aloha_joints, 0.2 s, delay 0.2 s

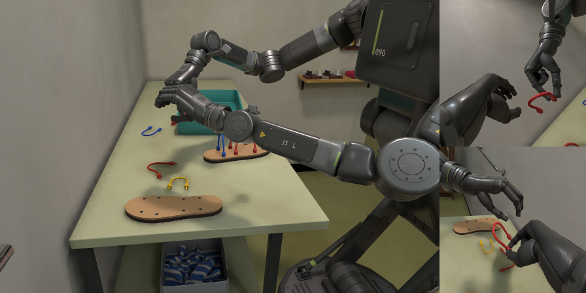R joints 49 34 -35 86 65 -66 -6, 575 -165 193, 5 21 -98, 80 58 16, 0, tips 15 35 124, 16 55 125, 6 45 62, -10 43 56, -22 42 51. L joints 43 13 -52 76 16 1 26, 613 -87 224, 60 -63 -49, -37 33 -87, 27, tips 15 -25 125, 21 -68 125, 4 -68 125, -12 -68 122, -28 -71 109. Torso joints 379. Base. Camera 634 635 454, -18 -89 -42, -98 20 1
[0.750, 0.229, -0.908, 1.331, 0.282, 0.024, 0.454, 0.29, 0.015, -0.025, 0.125, 0.021, -0.068, 0.125, 0.004, -0.068, 0.125, -0.012, -0.068, 0.122, -0.028, -0.071, 0.109, 0.850, 0.598, -0.619, 1.506, 1.142, -1.150, -0.108, 0.00, 0.015, 0.035, 0.124, 0.016, 0.055, 0.125, 0.006, 0.045, 0.062, -0.010, 0.043, 0.056, -0.022, 0.042, 0.051, 0.379, 0.000, 0.000, 0.000]

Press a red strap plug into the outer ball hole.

[0.750, 0.230, -0.908, 1.330, 0.283, 0.025, 0.455, 0.28, 0.015, -0.025, 0.125, 0.021, -0.068, 0.125, 0.004, -0.068, 0.125, -0.012, -0.069, 0.122, -0.027, -0.071, 0.109, 0.851, 0.597, -0.620, 1.505, 1.140, -1.151, -0.108, 0.00, 0.016, 0.047, 0.120, 0.018, 0.043, 0.120, 0.006, 0.045, 0.062, -0.010, 0.043, 0.056, -0.022, 0.042, 0.051, 0.379, 0.000, 0.000, -0.043]
